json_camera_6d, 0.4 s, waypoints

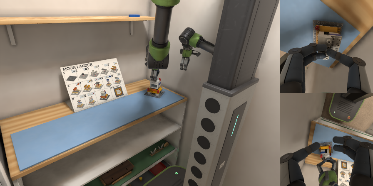R 302 -159 1191, -3 90 44, -46 38 -81, 30, tips 0 -24 129, 12 23 130, -12 23 130. L 117 -102 1346, -1 88 48, 42 -44 80, 0, tips 0 9 129, 12 -7 130, -12 -7 130. Base. Camera 626, 3 -90 -44
{"right": {"position": [0.302, -0.159, 1.191], "rotation": [0.889, 0.226, -0.398, -0.457, 0.378, -0.805], "gripper": 0.030, "thumb": [0.000, -0.024, 0.129], "index": [0.012, 0.023, 0.130], "middle": [-0.012, 0.023, 0.130]}, "left": {"position": [0.117, -0.102, 1.346], "rotation": [-0.908, -0.207, 0.365, 0.420, -0.436, 0.796], "gripper": 0.000, "thumb": [0.000, 0.009, 0.129], "index": [0.012, -0.007, 0.130], "middle": [-0.012, -0.007, 0.130]}, "base": [0.000, 0.000, 0.000]}

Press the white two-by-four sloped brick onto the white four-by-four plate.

{"right": {"position": [0.302, -0.159, 1.190], "rotation": [0.889, 0.225, -0.399, -0.457, 0.379, -0.805], "gripper": 0.030, "thumb": [0.000, -0.025, 0.129], "index": [0.012, 0.023, 0.130], "middle": [-0.012, 0.023, 0.130]}, "left": {"position": [0.114, -0.074, 1.344], "rotation": [-0.907, -0.194, 0.375, 0.422, -0.408, 0.809], "gripper": 0.000, "thumb": [0.000, 0.003, 0.126], "index": [0.012, -0.004, 0.129], "middle": [-0.012, -0.004, 0.128]}, "base": [0.000, 0.000, 0.000]}
